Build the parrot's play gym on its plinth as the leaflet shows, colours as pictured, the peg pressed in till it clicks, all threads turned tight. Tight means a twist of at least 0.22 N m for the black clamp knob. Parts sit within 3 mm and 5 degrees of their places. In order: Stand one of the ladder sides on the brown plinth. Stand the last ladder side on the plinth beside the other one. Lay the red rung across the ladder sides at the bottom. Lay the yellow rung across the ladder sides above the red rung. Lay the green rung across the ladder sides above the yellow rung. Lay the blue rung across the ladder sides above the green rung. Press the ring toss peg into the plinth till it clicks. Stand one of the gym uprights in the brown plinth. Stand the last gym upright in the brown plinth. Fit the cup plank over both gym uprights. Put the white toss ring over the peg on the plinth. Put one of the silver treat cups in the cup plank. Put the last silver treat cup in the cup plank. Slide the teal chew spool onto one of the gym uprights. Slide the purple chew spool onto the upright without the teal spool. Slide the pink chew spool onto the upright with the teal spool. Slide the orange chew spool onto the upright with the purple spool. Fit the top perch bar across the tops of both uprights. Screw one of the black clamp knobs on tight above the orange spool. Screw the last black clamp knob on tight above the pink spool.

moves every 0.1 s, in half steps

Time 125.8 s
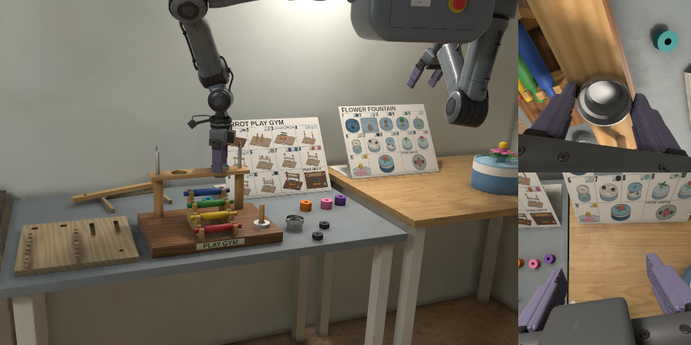C516 R644552709474587543586500552094e649557614 L474615642500600500515500599069e456490595

hold
L500498500
L502484499
L506466501500500500512
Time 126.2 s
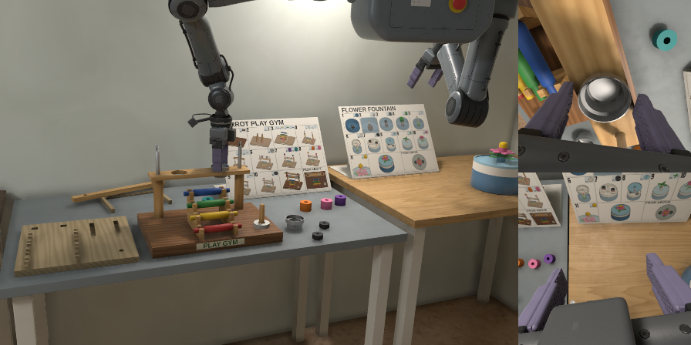C516 R644552710474587543586500552094e649557614 L474613642500600500515500599076e456489594

L529450512
L556444523
L579456525
L589478519
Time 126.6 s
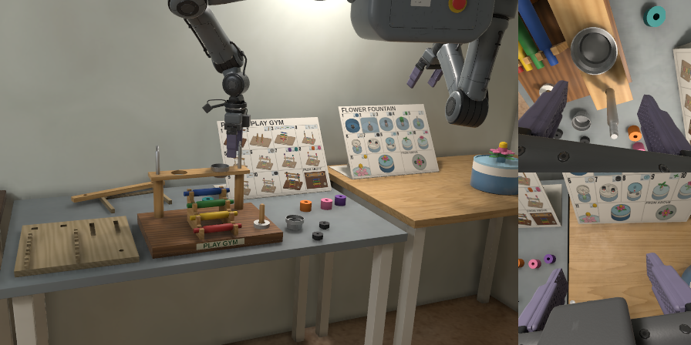C516 R644552710474587543586500552094e649557614 L488603646500600500515500599082e456487595

L588514503
L580548484
L575566473e515546538
L571570470
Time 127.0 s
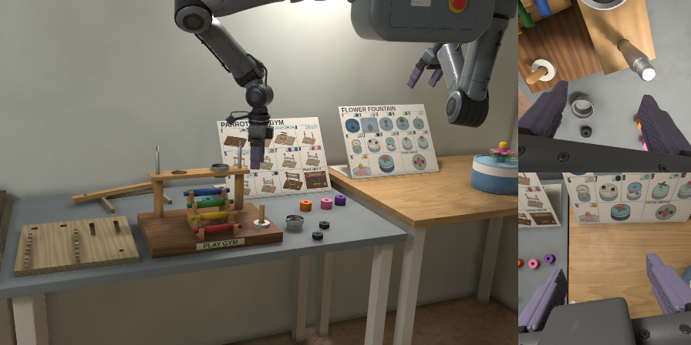C516 R644552709474587543586500552094e649557614 L505613643500600500515500599082e458496603

L567570471
L566570469
L567570471
L567570471
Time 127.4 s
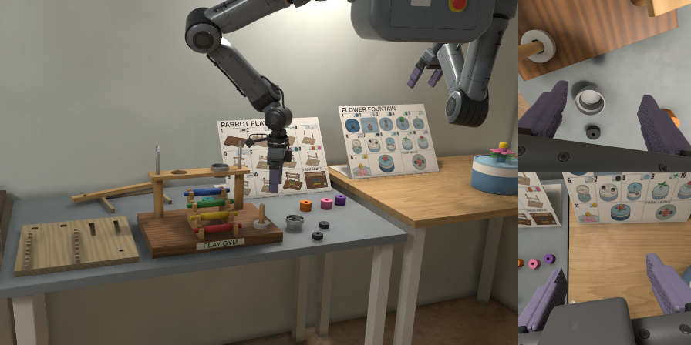C516 R644552710474587543586500552094e649557614 L520629636500600500515500599082e464510609

L567570471
L564566473e541558523
L550550477
L533532485
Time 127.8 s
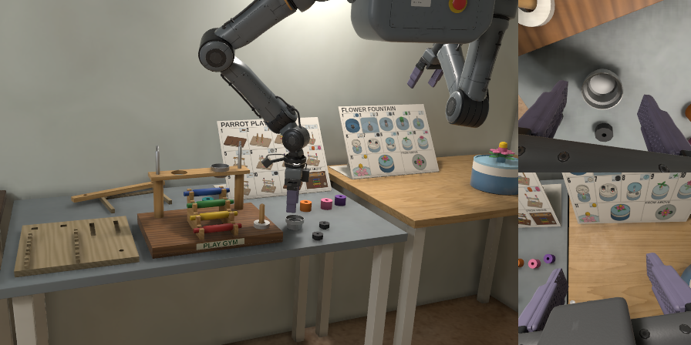C516 R644552710474587543586500552094e649557614 L532642630500600500515500599082e473522614

L513516491
hold
L498500501
hold
L500502500
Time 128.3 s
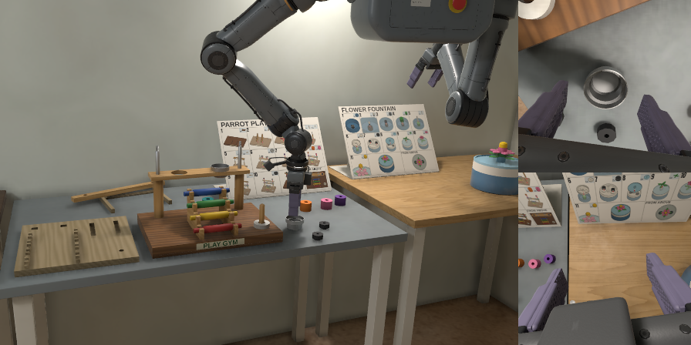C516 R644552710474587543586500552094e649557614 L533643630500600500515500599082e475524614

L501516502
L504532502
L506540501
L503538501
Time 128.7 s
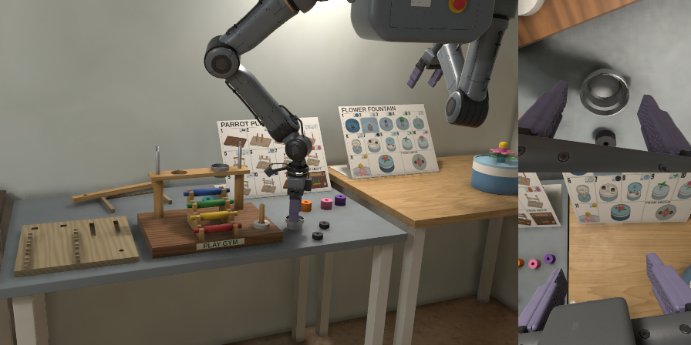C516 R644552710474587543586500552094e649557614 L534648630500600500515500599082e478527615

L500522500
hold
L500500500
L500500500500500500460
L500500500500500500460
L500500500500500500460
